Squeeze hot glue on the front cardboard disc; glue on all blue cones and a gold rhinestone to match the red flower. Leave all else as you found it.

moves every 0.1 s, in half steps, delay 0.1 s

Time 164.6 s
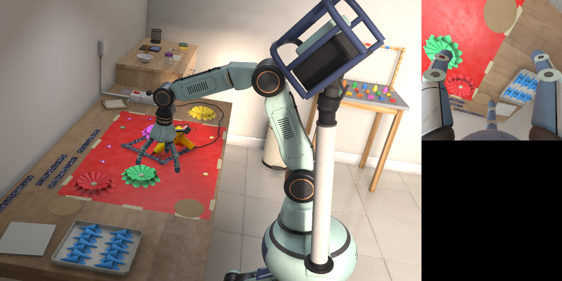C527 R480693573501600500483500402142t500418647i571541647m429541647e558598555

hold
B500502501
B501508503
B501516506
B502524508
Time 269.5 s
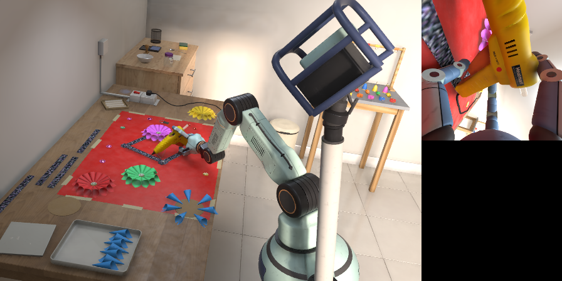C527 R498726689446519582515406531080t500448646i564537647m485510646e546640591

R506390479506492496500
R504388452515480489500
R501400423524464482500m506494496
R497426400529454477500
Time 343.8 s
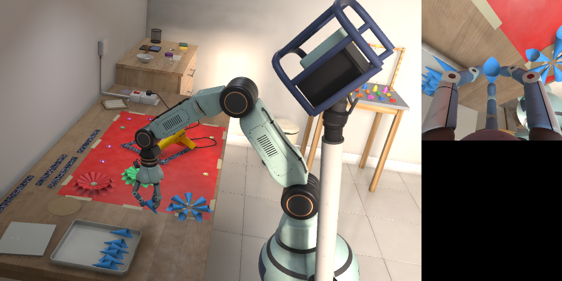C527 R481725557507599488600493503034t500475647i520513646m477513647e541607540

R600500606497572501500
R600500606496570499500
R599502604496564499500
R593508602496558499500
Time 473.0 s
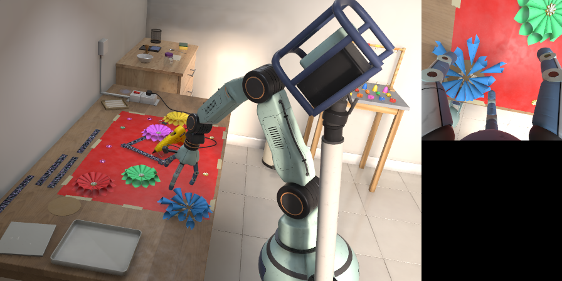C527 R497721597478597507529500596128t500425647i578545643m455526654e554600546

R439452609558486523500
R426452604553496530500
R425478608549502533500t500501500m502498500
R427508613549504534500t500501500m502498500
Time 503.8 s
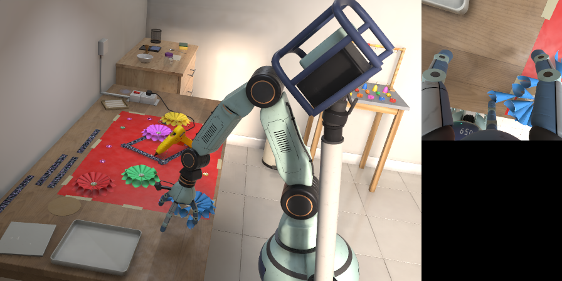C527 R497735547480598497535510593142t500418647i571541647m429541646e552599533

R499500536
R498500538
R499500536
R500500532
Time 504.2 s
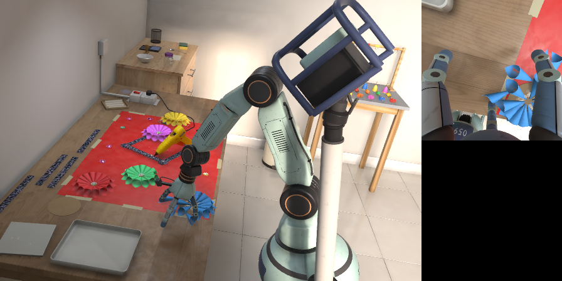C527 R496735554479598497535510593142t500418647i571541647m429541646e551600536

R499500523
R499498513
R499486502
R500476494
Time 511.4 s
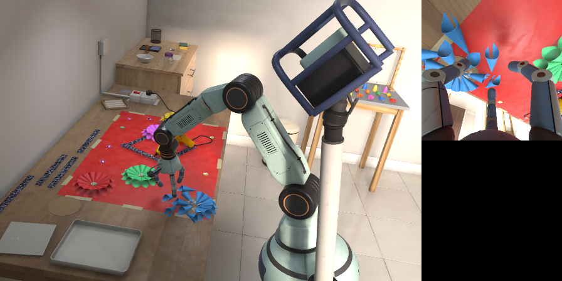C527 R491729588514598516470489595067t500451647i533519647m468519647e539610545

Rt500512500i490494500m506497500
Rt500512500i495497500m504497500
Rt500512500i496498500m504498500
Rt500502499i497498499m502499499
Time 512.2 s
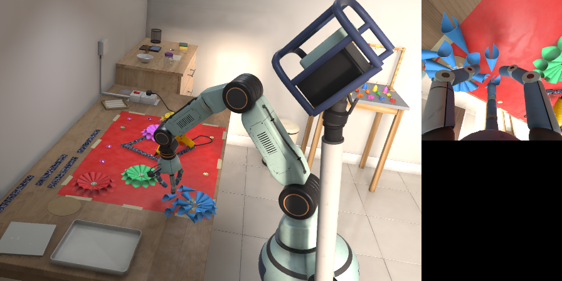C527 R491729588514598516470489595037t500469646i521512646m479513646e539610545

Rt500499500i502501500m499500500
R500508500t500501500i499499500m502499500
R500516500t500500501i506504502m495503502
R500520500t500502501m496502502
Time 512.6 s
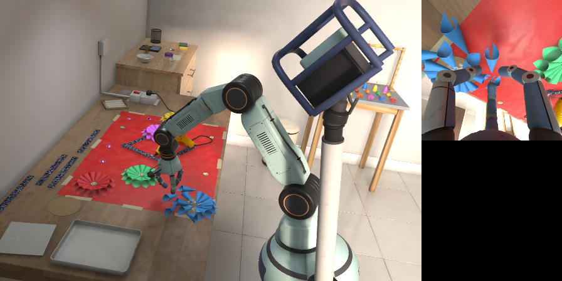C527 R491731588514598515470489595033t500472646i520511645m480511645e538611546

R500516500
R501510498
hold
R500500500
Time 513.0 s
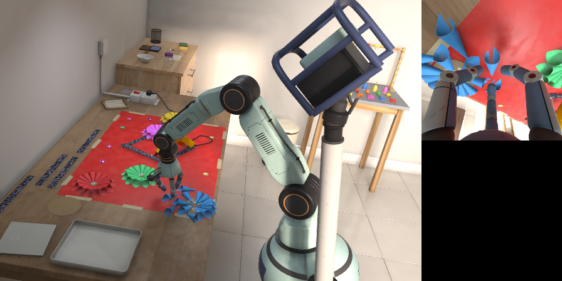C527 R491733587514598516470489595038t500473647i523514646m477513647e537612546

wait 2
R500514500
R497528501
R497530501498500499500
R500524500
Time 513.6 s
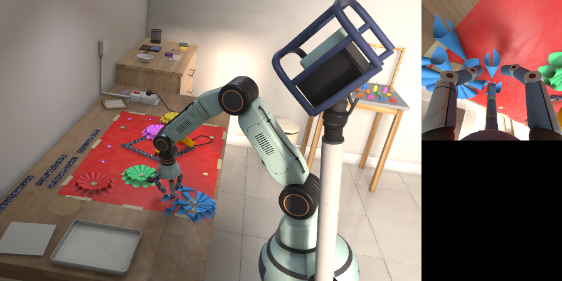C527 R491737588514598515470489595038t500473647i523514646m477513647e535614547

R501516498
R500508500
hold
hold
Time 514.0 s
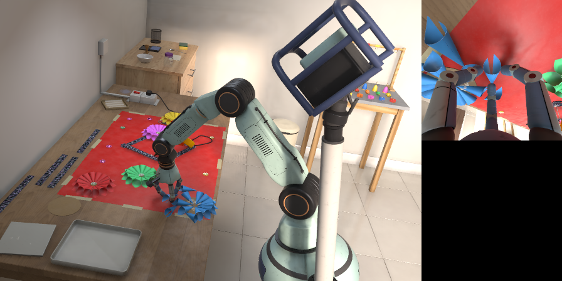C527 R491740588515598515470490595038t500473647i523514646m477513647e534616548

hold
hold
Rt500502501i499499501
Rt500502500i497498499
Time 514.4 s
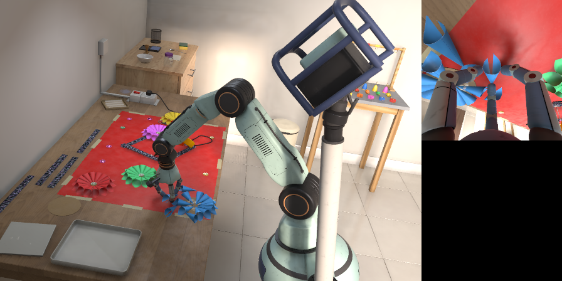C527 R491740588514598515470490595038t500473647i523514646m477513647e534616548

Rt500502500
Rt500503500i497498499
Ri497498499
Rt500503500i497498499
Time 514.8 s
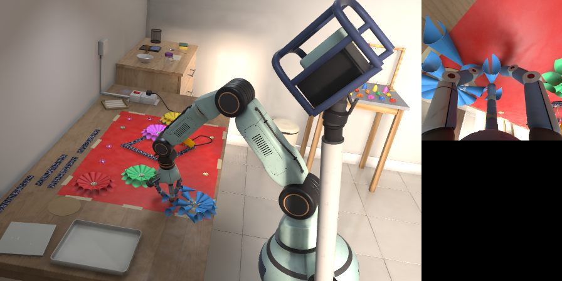C527 R491740588514598515470490595034t500476647i521512646m477513647e534616548

Rt500503500i497498499
Ri497498499
hold
hold
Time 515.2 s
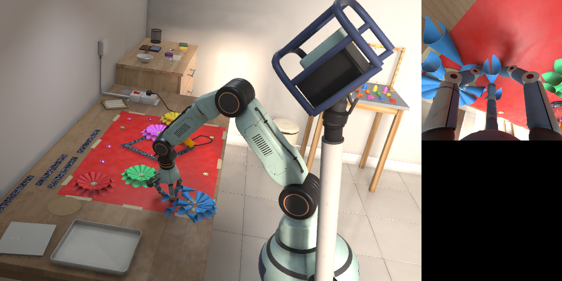C527 R491740588514598515470490595032t500477648i519512645m477513647e534616548

R500492500
R500482500500502500500i499497499
R500468500500506500500
R504458500499518502500
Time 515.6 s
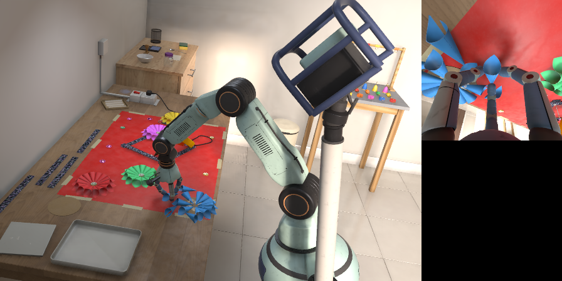C527 R491737588515598515471490595032t500477648i519512645m477513647e535614547

R512468503499550504500
R520484508498580506500
R522498509497594503500
R519504507497596501500
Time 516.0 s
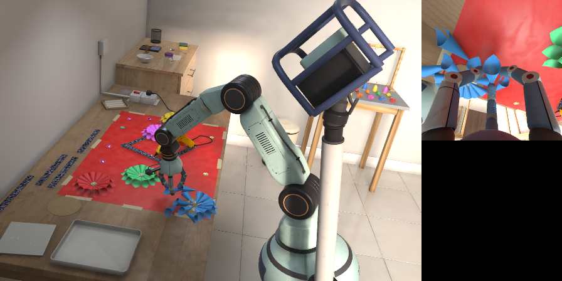C527 R494732588516598507515491598032t500477648i519512645m477513647e538612549

R515514506499594497500
R513520505498590495500
R507520503500562496500
R504514501499528497500
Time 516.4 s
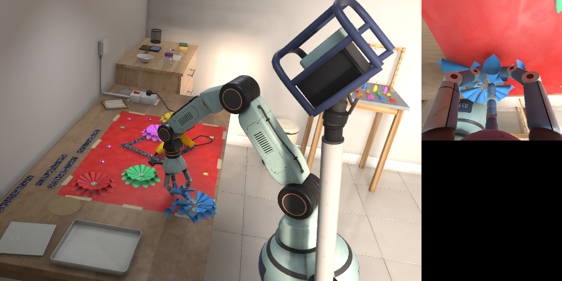C527 R497735589519598493573491567032t500477648i519512645m477513647e537615554

R500508500500510500500
hold
hold
hold
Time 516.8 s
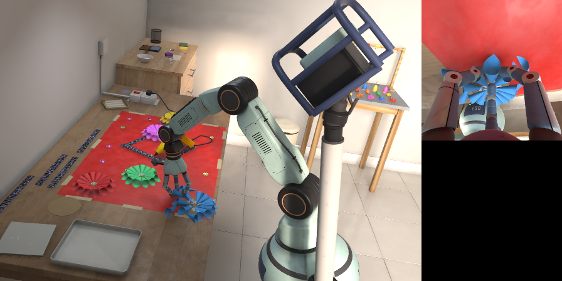C527 R497736589519598492578490561032t500477648i519512645m477513647e536616554

R498508499
R498514499
R498516499
R500512500
R500508500
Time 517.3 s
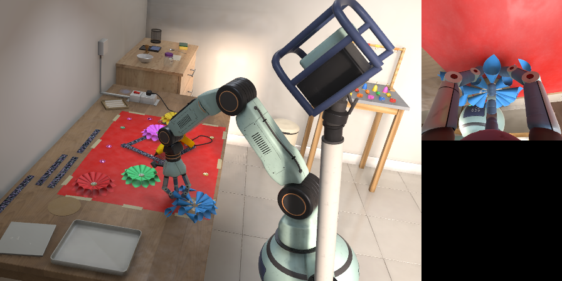C527 R497739589519598492578490561032t500477648i519512645m477513647e535618555

hold
hold
hold
Rt500501500i499499500
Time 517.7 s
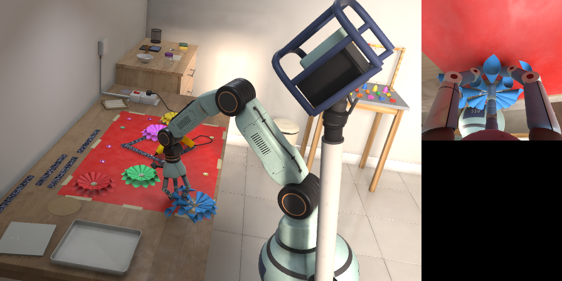C527 R497740589519598492578490562032t500477648i519512645m477513647e535618555

Rt500499500i499500500
Rt500498500i502501500m498501500
R500498500t500496500i503502500m497502500
R500492500m499500500
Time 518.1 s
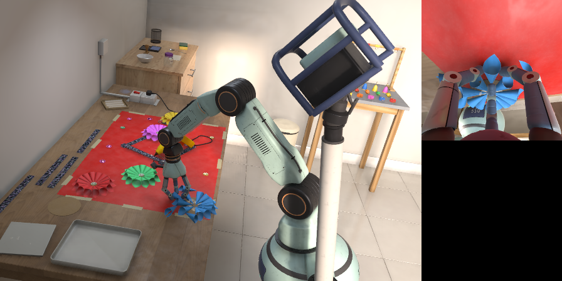C527 R497740589519598492578490562035t500475648i520513645m476514647e535618555

R500482500t500496499i502501500m501500500
R503468503500496500500t500498499i501500501
R509460510500490500500t500500499
R525470536500462500500i501500501
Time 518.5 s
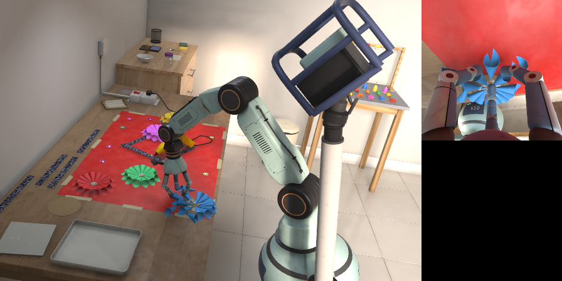C527 R498733590519598493576490564039t500472647i523514646m476514647e538614554

R541484559501432498500
R546498568501426498500
R541508559501436498500
R526510536501460498500
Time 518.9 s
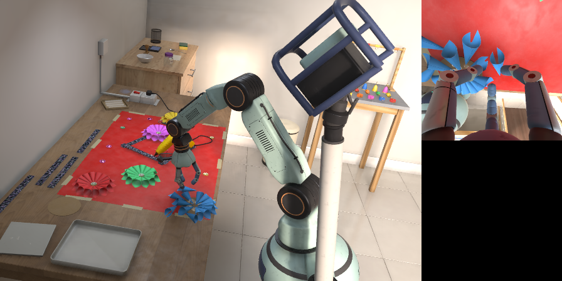C527 R507732604520598503536490593038t500472647i523514647m476514647e541613557

R511510515
R502506505
hold
hold
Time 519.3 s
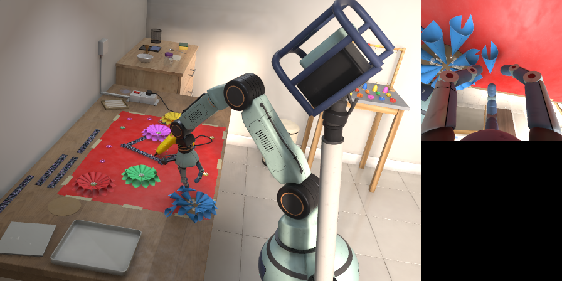C527 R508734606521598504530490595038t500472647i523514647m476514647e541613558

hold
R499514504502500501500
R496526509
R496524509
R497514507500502500500
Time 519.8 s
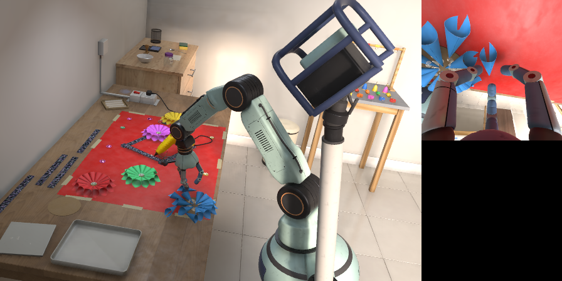C527 R508737607520598505530489595038t500472647i523514647m476514647e540616559

R497508503500504500500
R496508500500504500500
R494508500500504500500
R494506500500504500500
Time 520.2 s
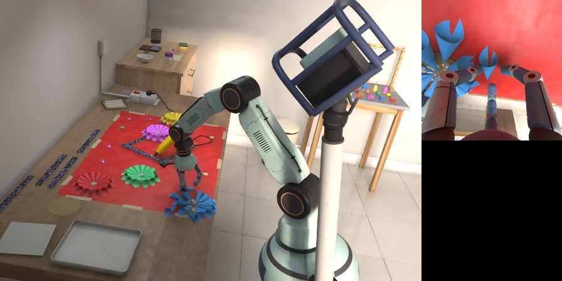C527 R507739607521598504532489594038t500472647i523514647m476514647e538617560

R495504496
R496504494
R494504493
R493502495
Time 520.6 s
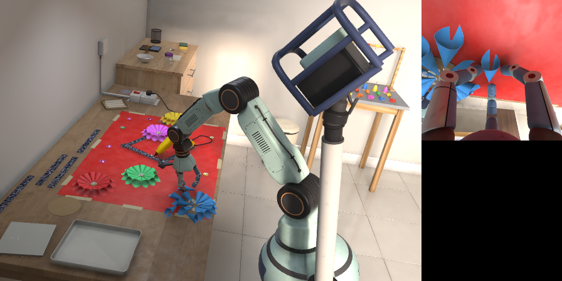C527 R506740607521598504533489594038t500472647i523514647m476514647e538618560

hold
hold
hold
R496500499499510502500
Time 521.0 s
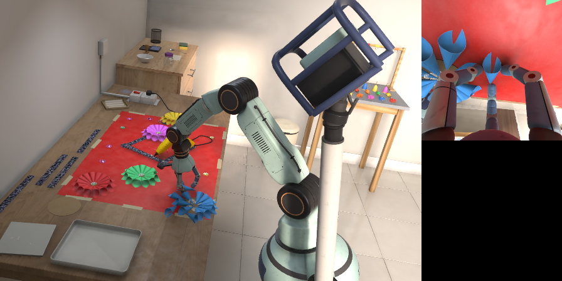C527 R505740606521598504533489594038t500472647i523514647m476514647e537618560

R491500496499516502500
R492500499500512500500
hold
hold
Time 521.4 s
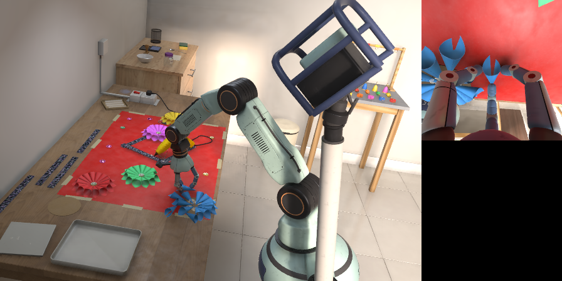C527 R504740606521598502541490591038t500472647i523514647m476514647e537619561

Rt500502501i499499501
Rt500502500i497498499
Rt500502500
Rt500503500i497498499
Rt500503500i497498499
Rt500503500i497498499
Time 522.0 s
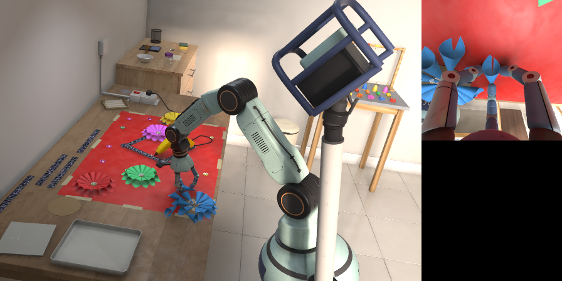C527 R504740606521598502541490591035t500475647i520512646m476514647e537619561

Rt500503500i497498499
Rt500503500
hold
hold
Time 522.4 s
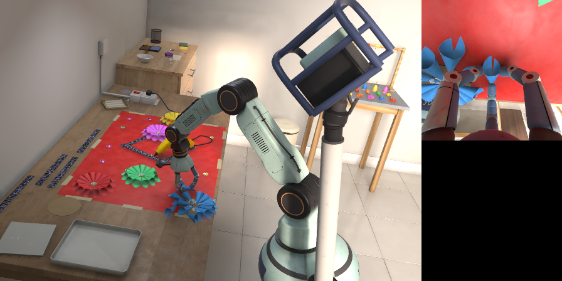C527 R504740606521598502541490591033t500476648i519512646m476514647e537619561

Ri498497499
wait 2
R501492498
R501482498
R500468500500504500500
R503460499501512503500
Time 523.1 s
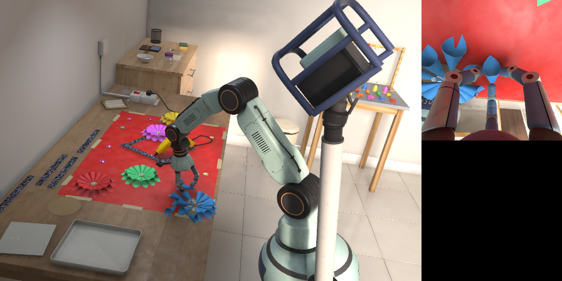C527 R504738606521598502541490591033t500477648i519512646m476514647e538617559

R512468496502542505500
R518482492501574507500
R521492491500592506500
R521500491498594506500
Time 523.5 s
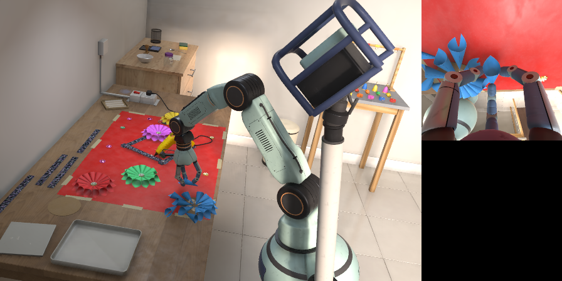C527 R507732604516599496574491567033t500477648i519512646m476514647e543613559

R518504492497592503500
R518508492496594500500
R516514493494592498500
R512518496493584495500
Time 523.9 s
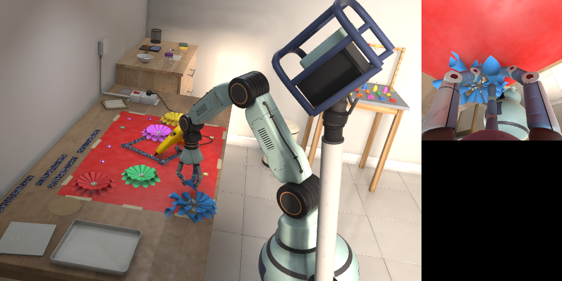C527 R511733602508599485600493503033t500477648i519512646m476514647e546612561

R507520499495558496500
R503516499496530499500
R500508500
R500502500
